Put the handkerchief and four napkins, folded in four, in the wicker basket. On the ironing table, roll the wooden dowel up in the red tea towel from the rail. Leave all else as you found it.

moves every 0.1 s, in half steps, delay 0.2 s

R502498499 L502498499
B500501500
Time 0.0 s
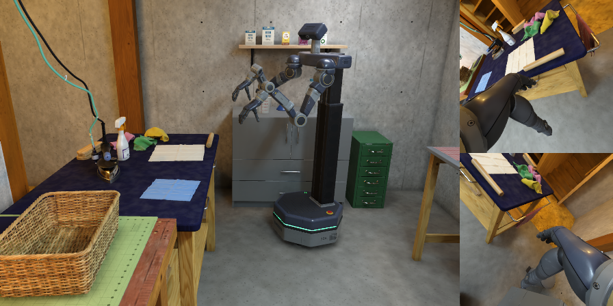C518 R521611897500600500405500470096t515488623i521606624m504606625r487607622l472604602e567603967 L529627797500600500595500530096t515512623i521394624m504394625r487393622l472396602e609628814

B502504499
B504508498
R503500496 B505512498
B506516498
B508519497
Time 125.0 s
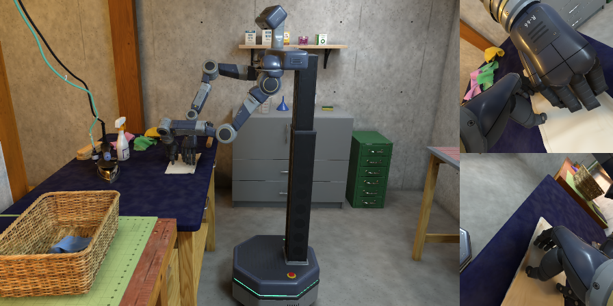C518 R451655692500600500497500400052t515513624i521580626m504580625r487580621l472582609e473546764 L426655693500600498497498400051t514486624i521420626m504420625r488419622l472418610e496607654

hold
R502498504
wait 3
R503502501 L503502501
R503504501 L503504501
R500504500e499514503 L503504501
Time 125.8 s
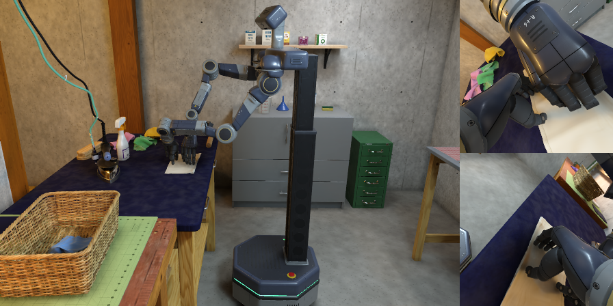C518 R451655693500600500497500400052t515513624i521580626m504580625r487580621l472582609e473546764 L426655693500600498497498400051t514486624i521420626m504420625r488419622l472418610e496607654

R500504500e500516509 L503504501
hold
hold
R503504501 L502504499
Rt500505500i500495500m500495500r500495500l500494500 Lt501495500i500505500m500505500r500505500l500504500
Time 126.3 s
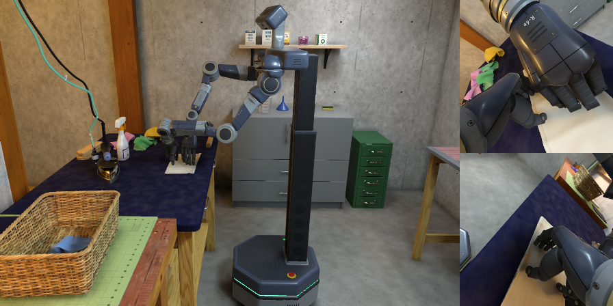C518 R451655692500600500497500400052t515513624i521580626m504580625r487580621l472582609e473548766 L426655693500600499497499400051t514486624i521420625m504420625r488419622l472418610e496607654

hold
Rt500505500i500495500m500495500r500495500 Li500505500r500505500
Rt500504500i500494500m500495500r500495500l501494500 Lt500496500i500505500m500504500r500505500l500504500
Rt500504500i500494500m500495500r500495500 Lt500496500i500505500m500504500r500505500
Ri500494500m500495500r500495500l500495500 Lt500496500i500505500m500504500r500505500l500504500
Rt500504500i500494500m500495500r500495500l500495500 Lt500496500i500505500m500504500r500505500l500504500
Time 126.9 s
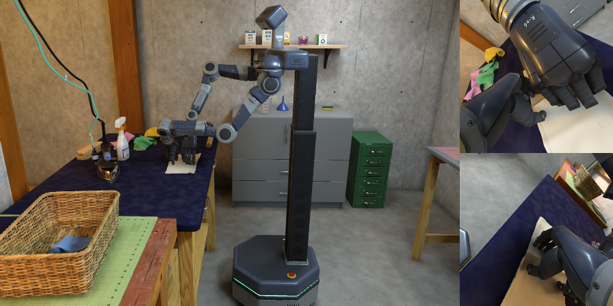C518 R451655692500600500497500400039t515519624i521574626m504573625r487572621l473573609e473548766 L426655693500600499497499400038t515480624i521426625m504427625r488427622l472424610e496607654

Rt500504500i500494500m500495500r500495500l500495500 Lt500496500i500505500m500504500r500505500l500504500
Rt500504500i500494500m500495500r500495500l500495500 Lt500496500i500505500m500504500r500505500l501505500
Rt500504500i500494500m500495500r500495500l500495500 Lt500496500i500505500m500504500r500505500l501505500
Rt500504500i500494500m500495500r500495500l500495500 Lt500496500i500505500m500504500r500505500l500505500
Rt500504500i500494500m500495500r500495500l500495500 Lt500495500i500505500m500504500r500505500l500505500
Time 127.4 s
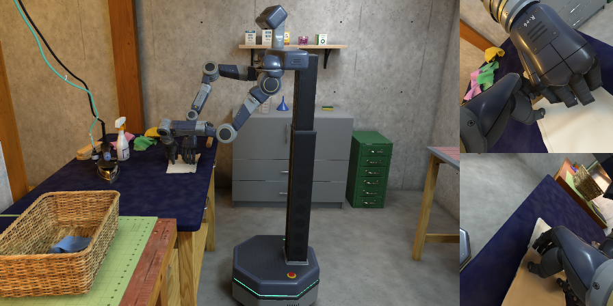C518 R451655692500600500496500400027t515524624i521565626m504565625r487565621l472566609e473548765 L426655693500600499497499400026t515474624i521433625m504433625r488435622l473431610e496607654

Rt500505500i500494500m500495500r500495500l500495500 Lt500495500i500505500m500504500r500505500l500505500
Rt500505500i500494500m500495500r500495500l500495500 Lt500495500i500505500m500504500r500505500l500506500
Rt500505500i500494500m500495500r500495500l500495500 Lt499495500i500505500m500504501r500505500l500506500
Rt500505500i500494500m500495500r500495500l500495500 Lt499495500i500505500m500504501r500505500l500506500
Rt500505500i500494500m500495500r500495500l500495500 Lt500495500i500505500m500505500r500505500l500506500
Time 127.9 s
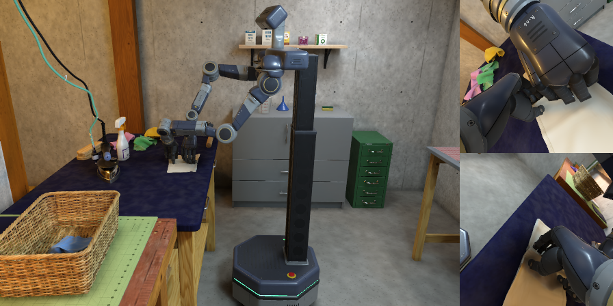C518 R451655692500600500496500400012t515530624i521556626m504558625r487557621l472558609e473548765 L426655693500600499497499400012t515467625i521441625m504439625r488442622l472439610e496607654

Rt500505500i500494499m500495500r500495500l500495500 Lt500495500i500505500m500505500r500505500l500506500
Rt500505500i500494498m500495500r500495500l500495500 Lt500495500i500506500m500505500r500505500l500506500
Rt500506500m500495500r500495500l501495500 Lt500494500i500506500m500505500r500505500l500506500
Rt500507500m500495500r500496500 Lt500494500i500506499m500505500r500505500l501505499
Rt500505499i499499500m500499500 Lt500492499i500506498m500505500
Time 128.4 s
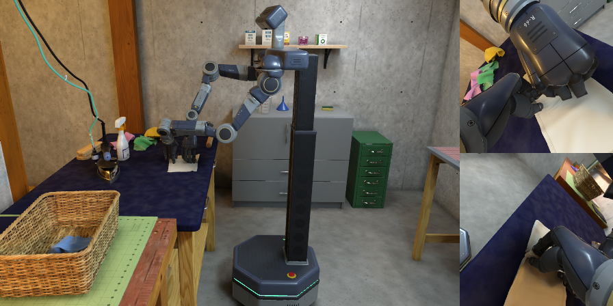C518 R451655693500600500496500400000t515535625i521550625m504551625r487550622l472551609e473548765 L426655693500600499497499400001t515462625i521447626m504446625r488449622l472447610e496607654

Rt501512496i499495498m500497498 Lt500496499i499504499m500506500
Rt502518494i499491497m501495498 Lt500490497i499507498m500502499
Rt502519493i499490496 Lt501484495i498510497m500503498
Rm501495498 Lt502479492i499512495m501503497
hold
